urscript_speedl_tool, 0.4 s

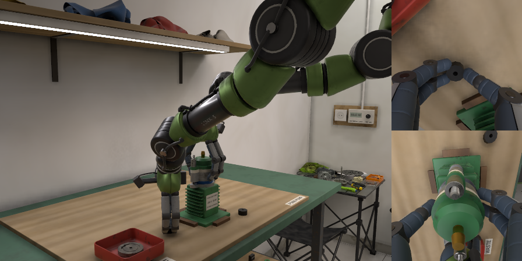R 18 229 918, 0 100 1, 78 1 -63, 53, tips 0 -35 145, 12 35 147, -12 35 147. L -64 335 818, 0 100 0, -18 0 98, 15, tips 0 17 145, 12 -16 146, -12 -16 146. Base. Camera 366, 0 12 99, 100 0 0

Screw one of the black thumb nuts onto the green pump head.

speedl(in_tool([0.006, 0.003, -0.127, 0.00, 0.00, 0.01]), a=5) # right
rq_move(135) # right
set_thumb([0.000, -0.007, 0.000]) # right
set_index([0.000, 0.007, 0.001]) # right
set_middle([0.000, 0.007, 0.001]) # right
speedl(in_tool([-0.001, 0.000, -0.126, 0.00, 0.00, 0.00]), a=5) # left
rq_move(253) # left
set_thumb([0.000, 0.000, 0.000]) # left
set_index([0.000, 0.000, 0.000]) # left
set_middle([0.000, 0.000, 0.000]) # left
set_base([0.000, 0.000, 0.000])
